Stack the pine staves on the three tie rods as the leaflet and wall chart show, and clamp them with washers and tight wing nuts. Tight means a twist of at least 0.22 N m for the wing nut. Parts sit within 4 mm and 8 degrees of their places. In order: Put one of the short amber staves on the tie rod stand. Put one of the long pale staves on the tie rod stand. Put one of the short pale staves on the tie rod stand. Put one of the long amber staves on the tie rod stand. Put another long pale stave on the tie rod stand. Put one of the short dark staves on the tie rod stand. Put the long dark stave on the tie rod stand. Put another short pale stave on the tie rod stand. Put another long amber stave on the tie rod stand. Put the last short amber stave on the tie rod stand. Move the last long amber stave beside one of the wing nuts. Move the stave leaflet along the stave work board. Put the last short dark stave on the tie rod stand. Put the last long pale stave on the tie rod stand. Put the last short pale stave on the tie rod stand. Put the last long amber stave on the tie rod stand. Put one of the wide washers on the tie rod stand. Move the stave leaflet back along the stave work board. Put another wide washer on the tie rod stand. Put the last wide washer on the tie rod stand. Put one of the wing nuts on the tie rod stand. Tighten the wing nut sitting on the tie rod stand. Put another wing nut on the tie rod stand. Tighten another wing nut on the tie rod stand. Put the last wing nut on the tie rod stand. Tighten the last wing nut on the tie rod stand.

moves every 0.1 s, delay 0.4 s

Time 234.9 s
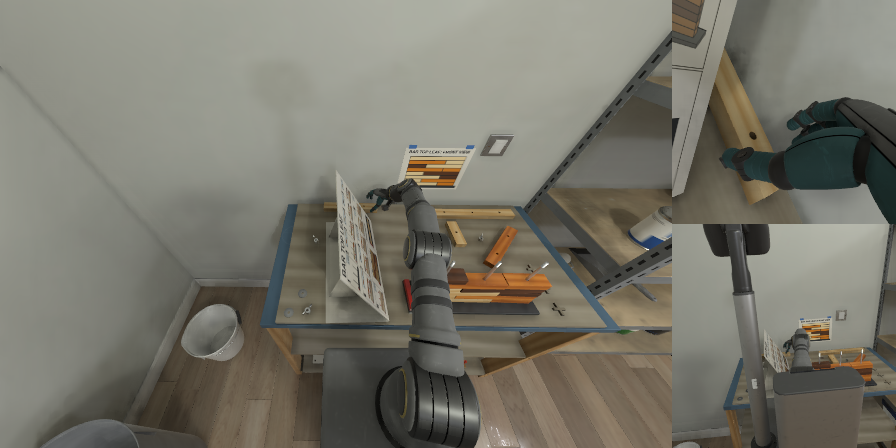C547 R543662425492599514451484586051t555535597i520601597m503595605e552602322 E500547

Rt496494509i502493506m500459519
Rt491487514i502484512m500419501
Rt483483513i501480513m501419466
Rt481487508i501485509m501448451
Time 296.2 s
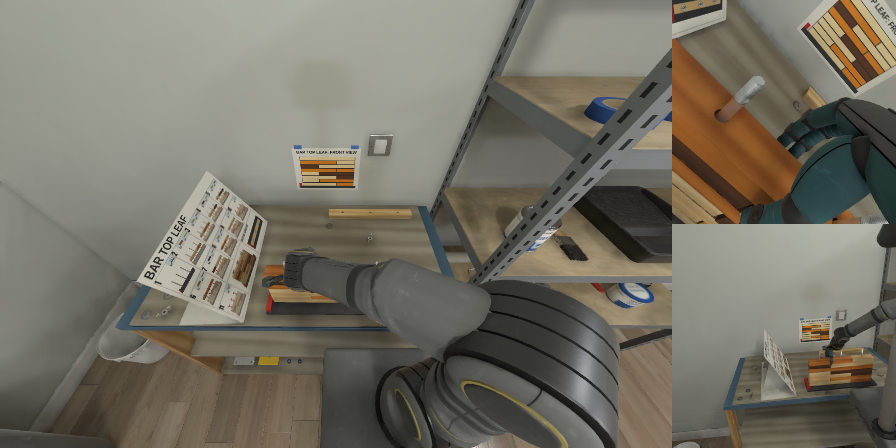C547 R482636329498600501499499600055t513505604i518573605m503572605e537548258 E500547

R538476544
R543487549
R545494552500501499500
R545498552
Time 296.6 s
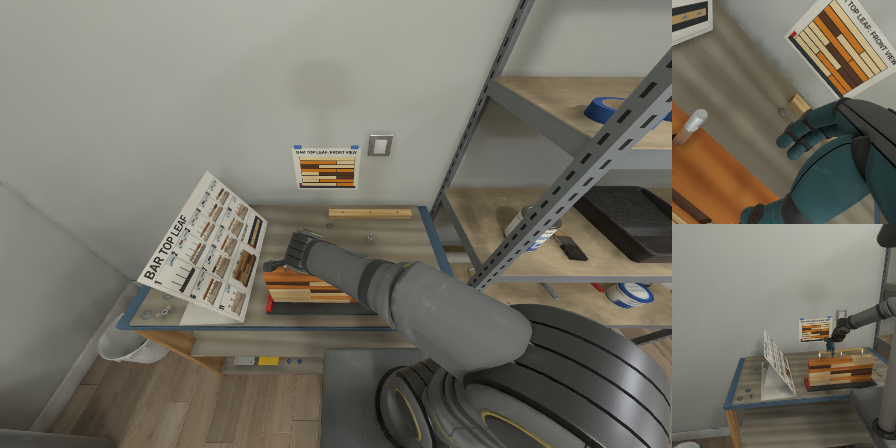C547 R486624333498600501499499600055t513505604i518573605m503572605e539548254 E500547

R545501553
R544504553
R543507553
R540511554
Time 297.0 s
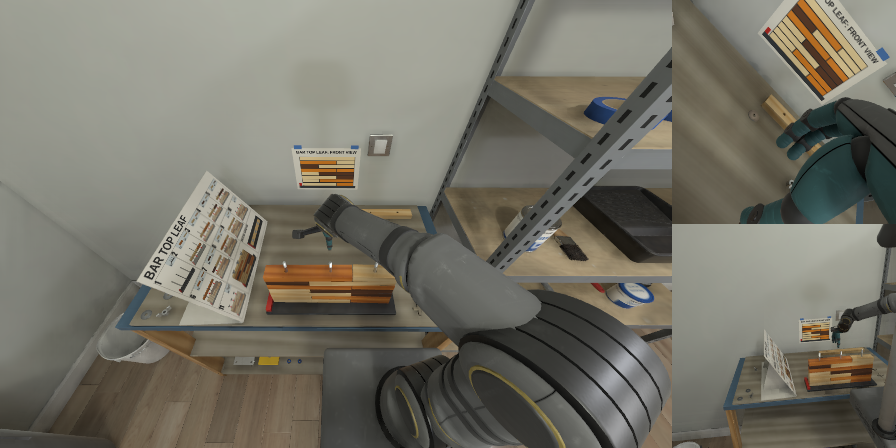C547 R499620349499600500499500600055t513505604i518573605m503572605e540548257 E500547

R538515555
R535520555
R532524555
R528528555500500499500
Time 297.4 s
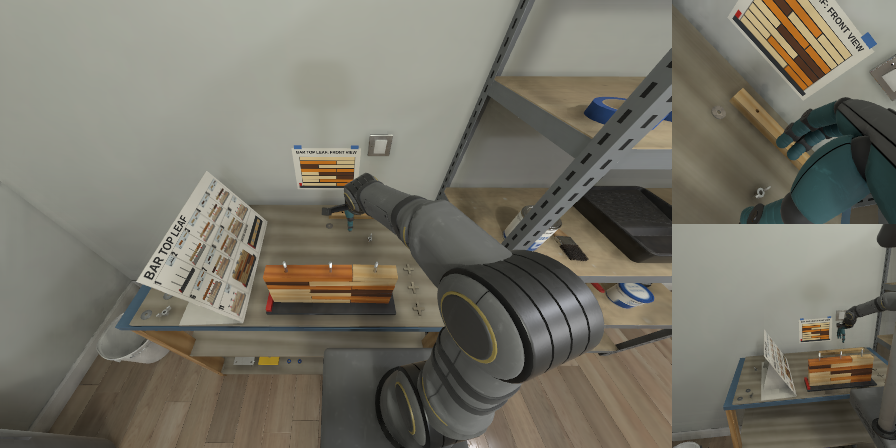C547 R515622369499600500500500600055t513505604i518573605m503572605e538550271 E500547

R524532554
R520537553
R516540552
R514543551
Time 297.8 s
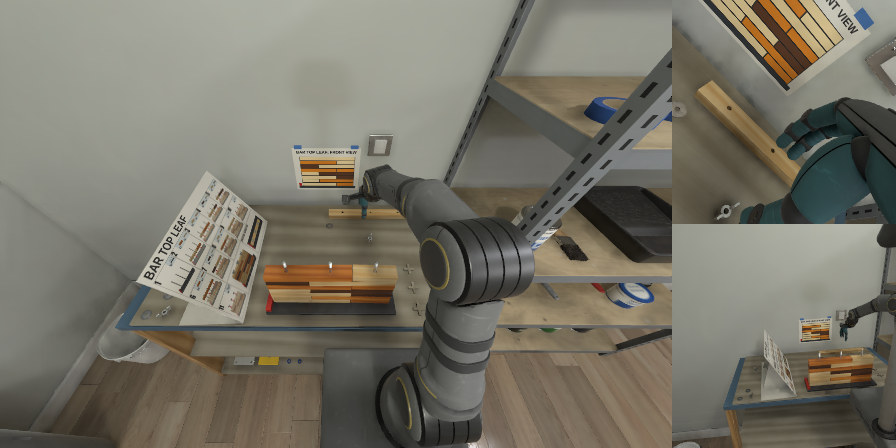C547 R524628385499600500500500600055t513505604i518573605m503572605e539553283 E500547

R511544550
R510544550
R509543548
R508540540
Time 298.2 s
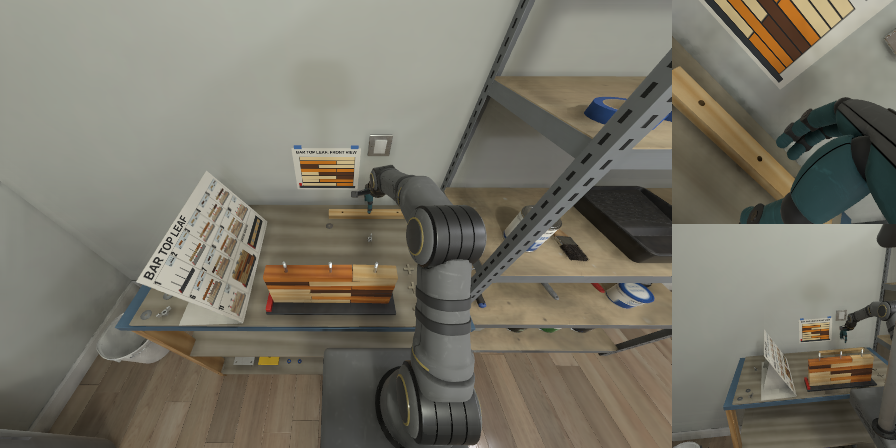C547 R531640402500600499500501600055t513505604i518573605m503572605e541564301 E500547

R505534529
R503522517
hold
R500503503
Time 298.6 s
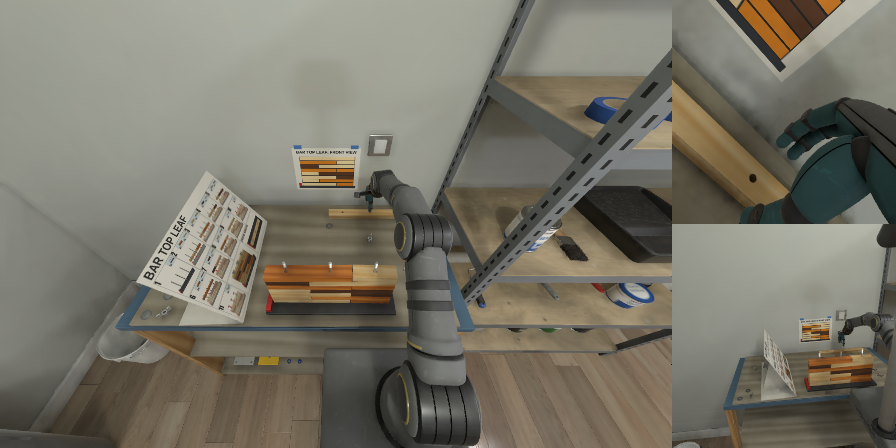C547 R535654419500600499500501600055t513505604i518573605m503572605e542583316 E500547

hold
hold
hold
hold
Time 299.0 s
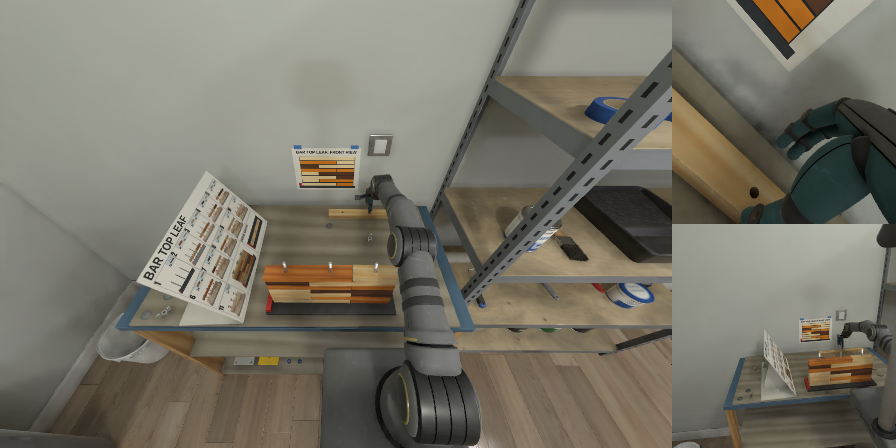C547 R536662425500600500500500600055t513505604i518573605m503572605e542599322 E500547

R500499499
hold
R500499498
R500499499
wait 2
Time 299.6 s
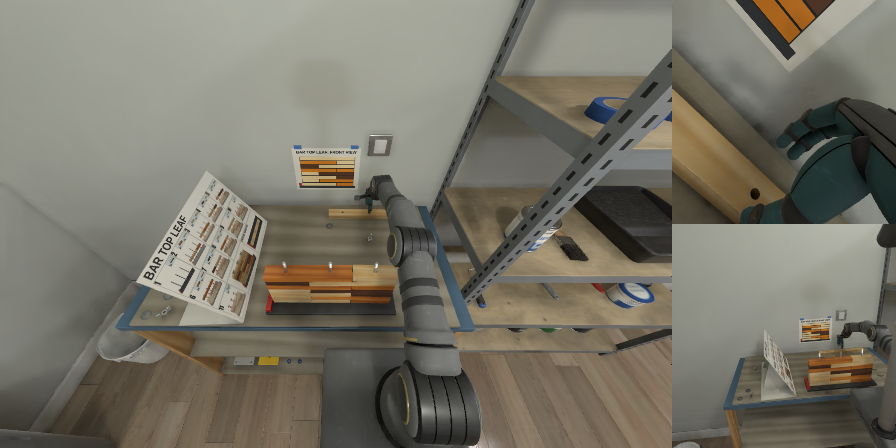C547 R536662425500600500500500600055t513505604i518573605m503572605e542598322 E500547

hold
R501507499
R501515499
R502522499
R501524499
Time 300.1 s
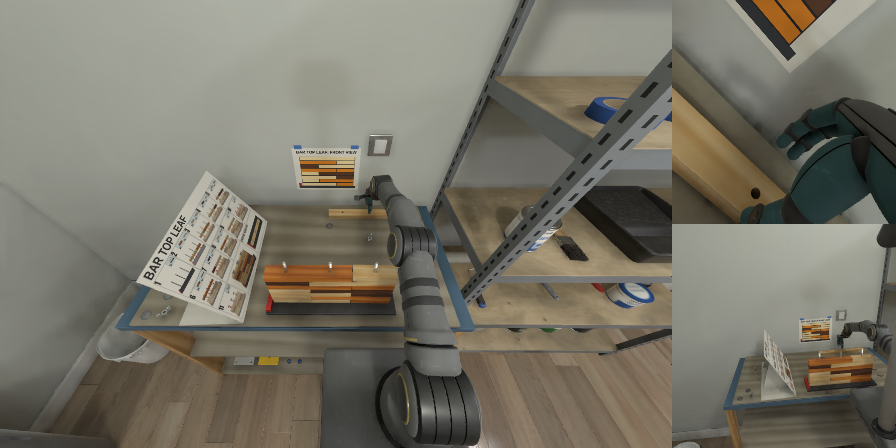C547 R536662424500600500500500600055t513505604i518573605m503572605e542598322 E500547

R501522500
R501519499
R501512500
hold
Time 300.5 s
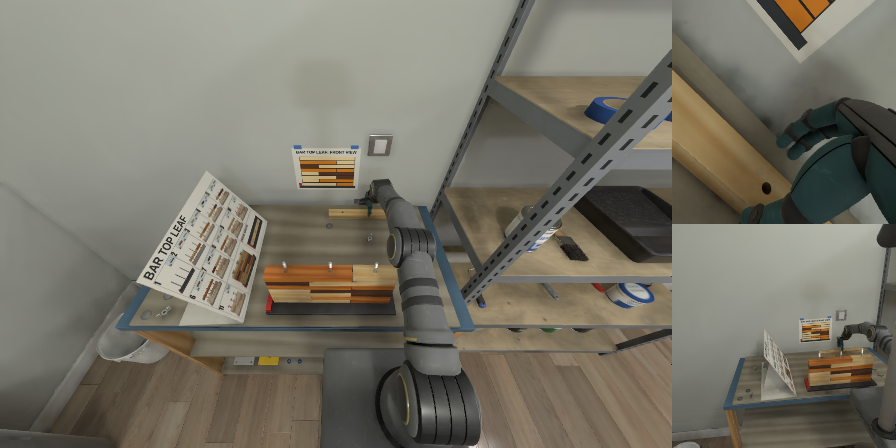C547 R536667424500600500500500600055t513505604i518573605m503572605e542601322 E500547

hold
hold
hold
Rt500506500i500493500m500494500
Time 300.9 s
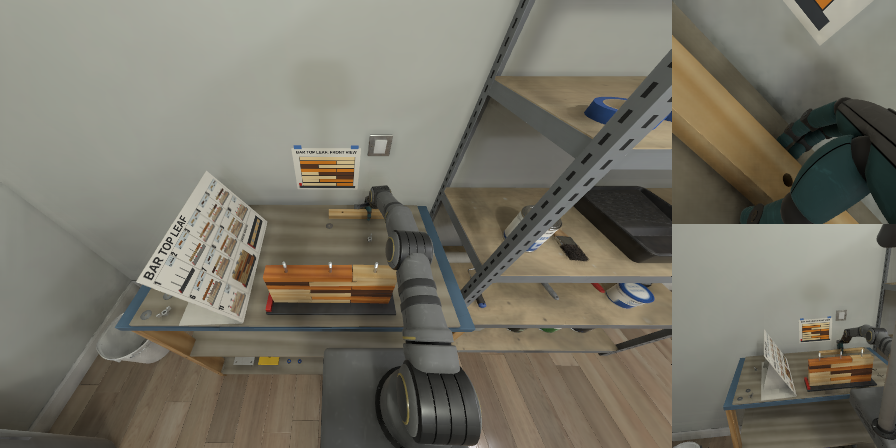C547 R536673424500600500500500600055t513505604i518573605m503572605e542604323 E500547

Rt500512500i500488500m500489500
Rt500513500i500487500m500488500
Rt500511500i500488500m500488500
Rt500499500i499500500m501500500
Rt501511498i499495499m501498498
R500500499t502523495i499489497m500495497
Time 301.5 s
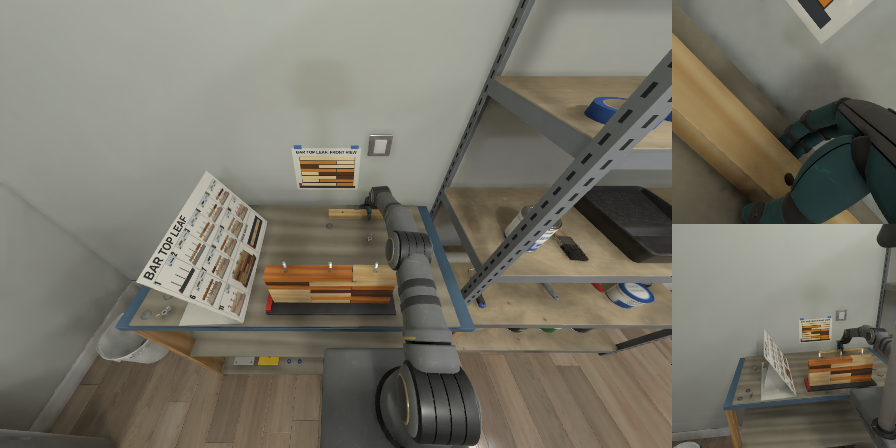C547 R536673424500600500500500600045t513510604i518567605m503567605e542604323 E500547

Rt502529492i500483496m500491497
R500497500i500483495
R500494500t502529491i499481495m500488497
R500489500
R501483500i499481495
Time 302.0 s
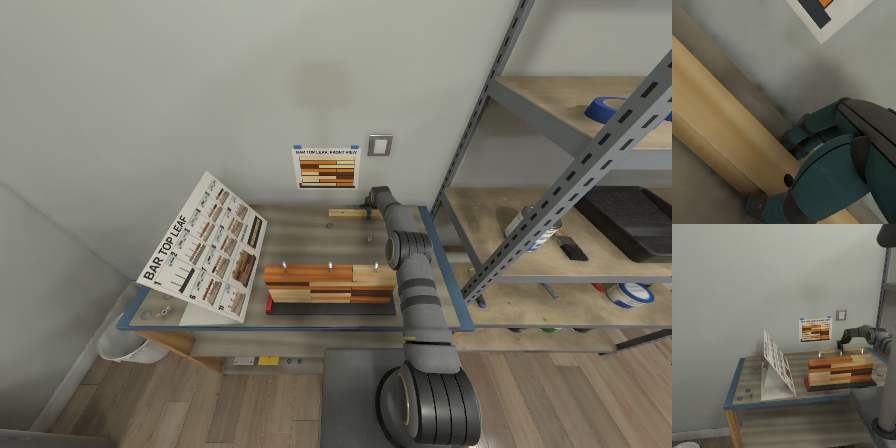C547 R536673424500600500500500600036t513514604i517562605m504563605e542604323 E500547

R501479500m501489497
R501475500
R500479499
R500486499
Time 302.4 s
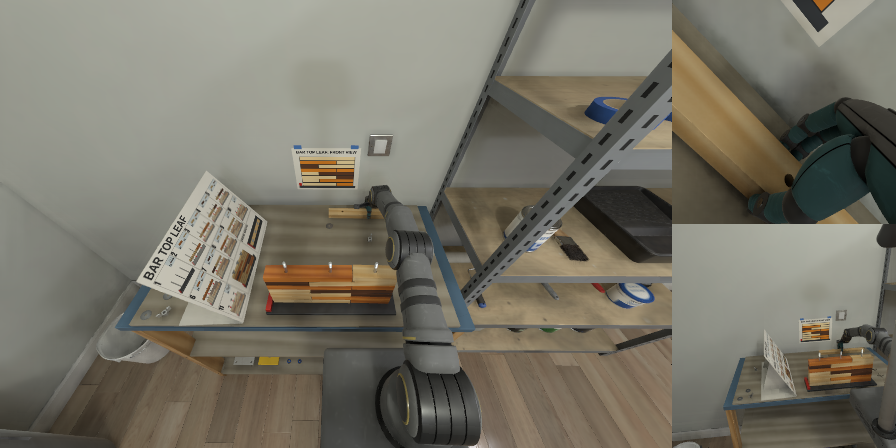C547 R536671424500600500500500600034t513515604i517562605m503562605e542602322 E500547

hold
hold
hold
R497490491
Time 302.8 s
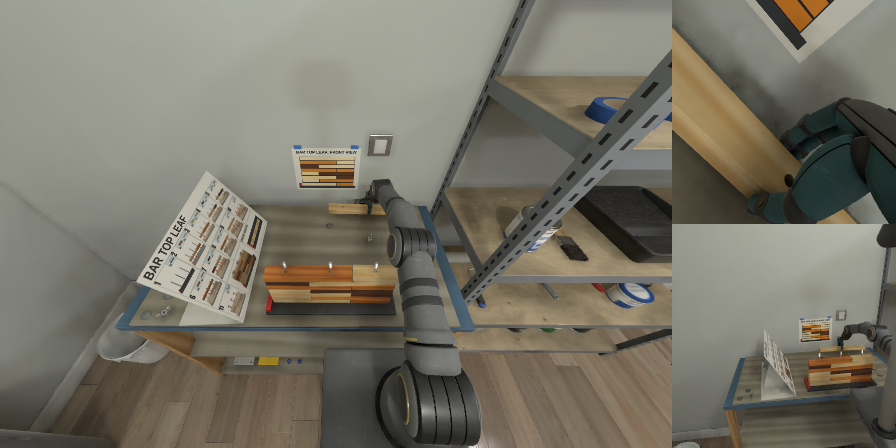C547 R536664424500600500500500600034t513515605i517562605m504562606e542599322 E500547

R492480479
R486471464
R481468451
R478468444
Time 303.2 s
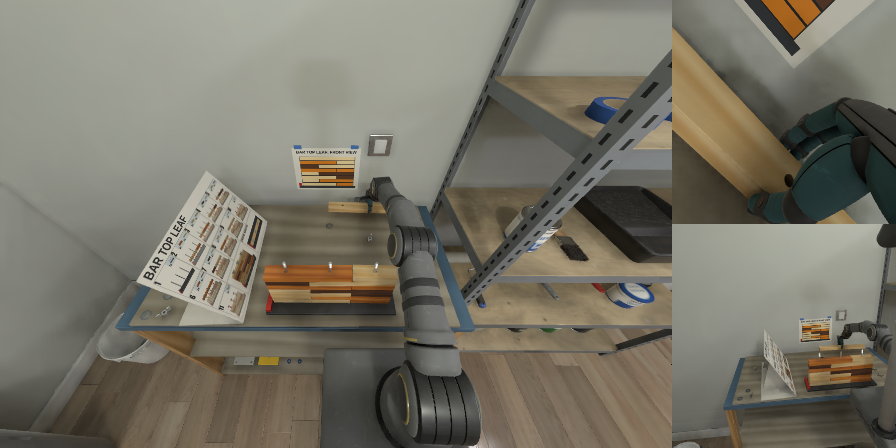C547 R536663424500600500500500600034t513515605i517562605m504562606e542597321 E500547

R477468440
R476468439
R476469439
R476469439
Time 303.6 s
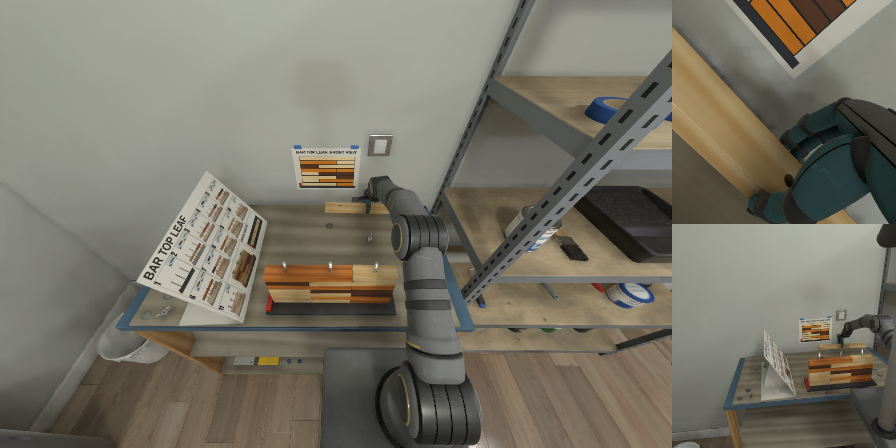C547 R531655413500600501500499600034t513516605i517562605m504562606e540576311 E500547

R476470439
R476470439
R476470439
R476470440498501499500
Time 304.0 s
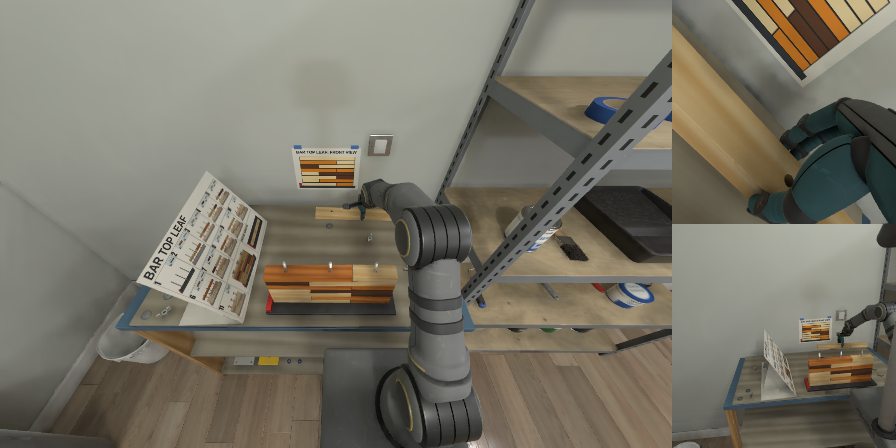C547 R524646395500600501500499600034t513516605i517562605m504562606e536563299 E500547

R476470440498501498500
R476470440
R475470440499500498500
R476470440499500498500
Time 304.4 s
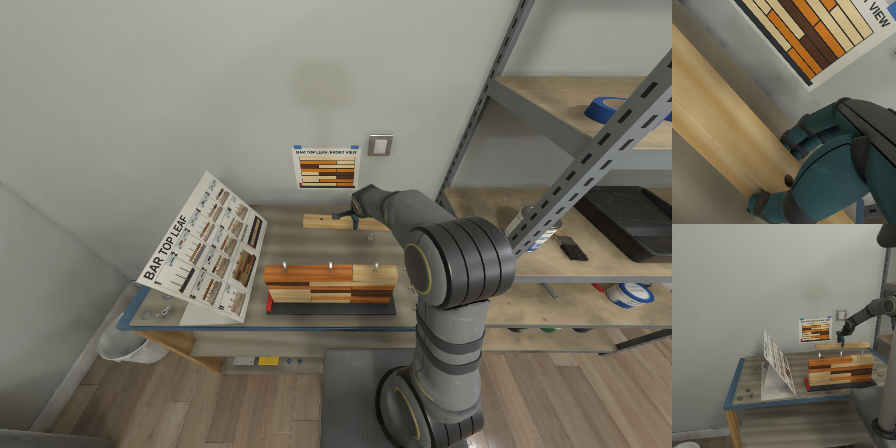C547 R515635372500600501500499600034t513515605i517562605m504562606e535551276 E500547

R476471442
R479474448
R483478457
R489486473
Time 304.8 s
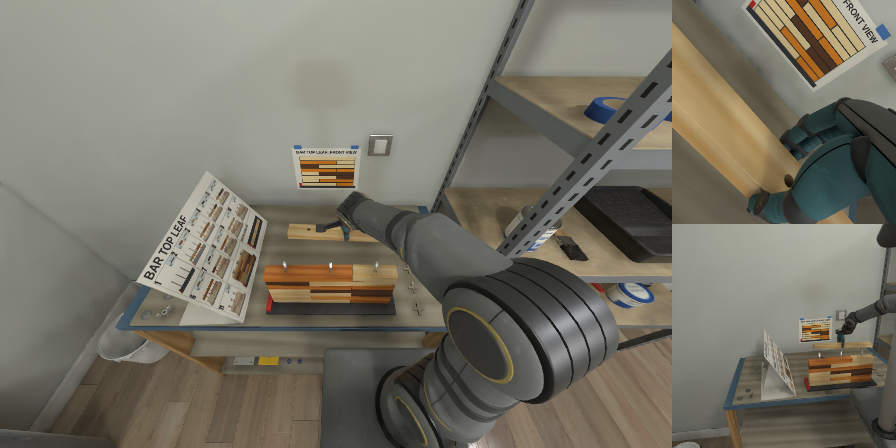C547 R507625352502600500500500600034t513515605i517562605m504562606e542548259 E500547

hold
R498497497
hold
hold
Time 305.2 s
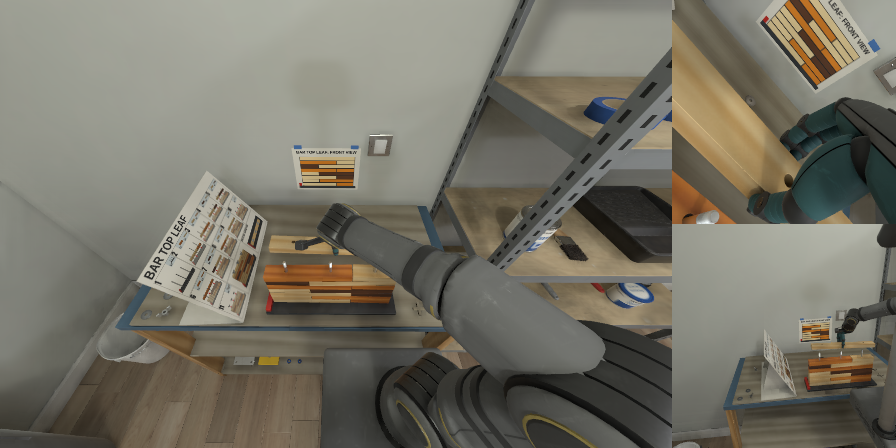C547 R500617336503600500500500600034t513515605i517562605m504562606e548549248 E500547

hold
hold
hold
R501500502
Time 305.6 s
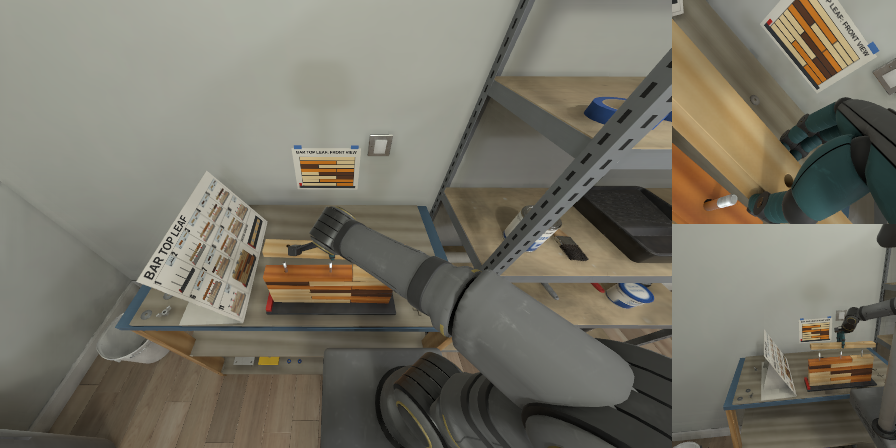C547 R499616333503600500500500600034t513515605i517562605m504562606e548549248 E500547

hold
hold
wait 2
R497501494500500498500
R492502489500500497500
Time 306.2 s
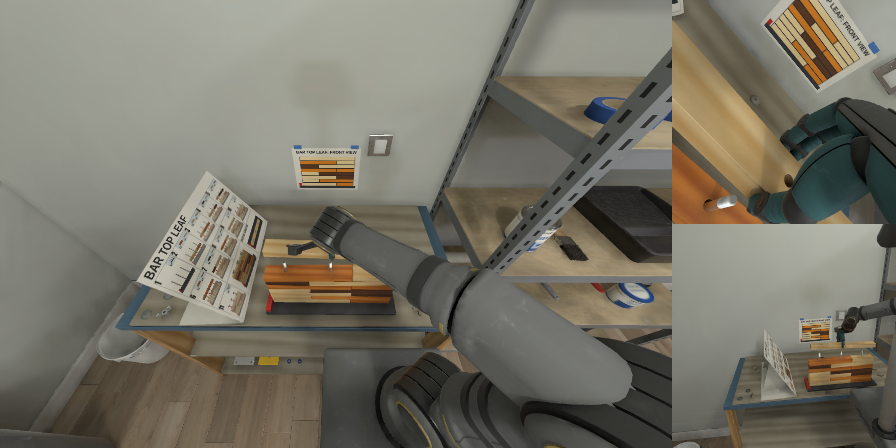C547 R499616334503600499500501600034t513515605i517562605m504562606e548549248 E500547

R490505485501500496500
R491507487
R495507492500500498500
hold
hold
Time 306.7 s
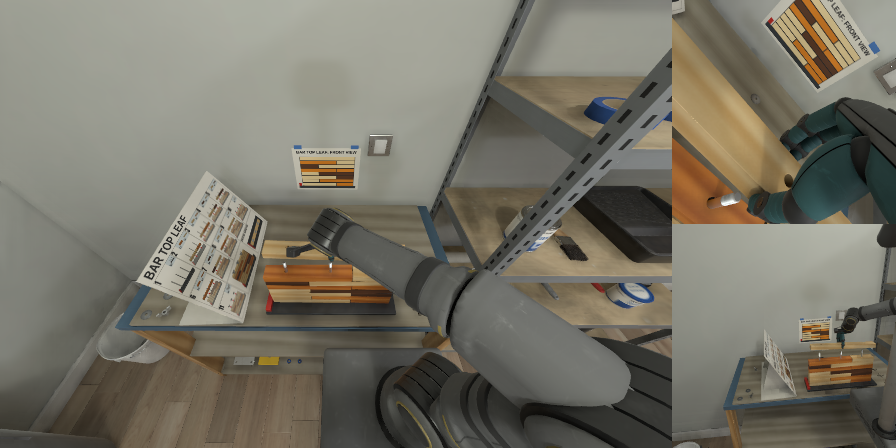C547 R498616332504600499500501600034t513515605i517562605m504562606e548549248 E500547

hold
hold
R500501501
R500502501
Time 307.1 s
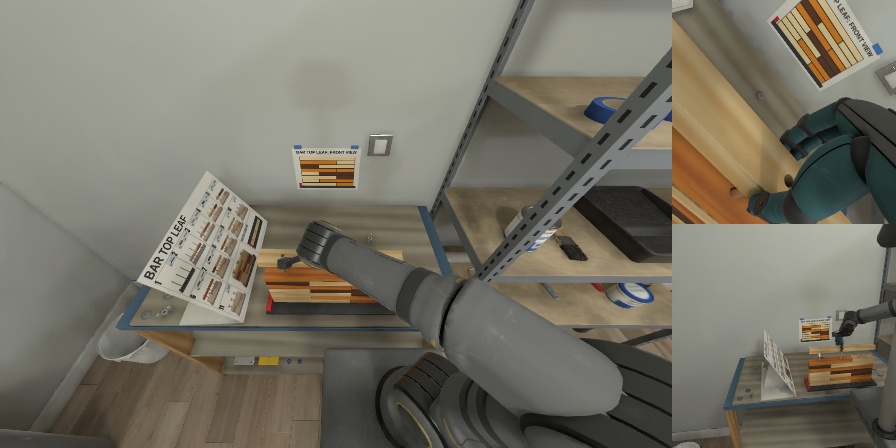C547 R496619329507600500501500600034t513515605i517562605m504562606e547549248 E500547

R500504500
R501505500
R501506500
R501506501
Rt504528491i500481495m499489497
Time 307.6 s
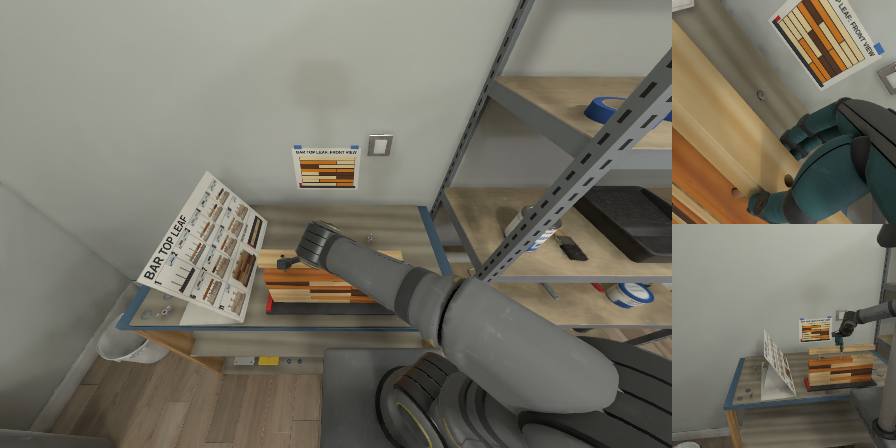C547 R496619329507600500500500600034t513515605i517562605m504562606e547549248 E500547

hold
hold
hold
R501503500
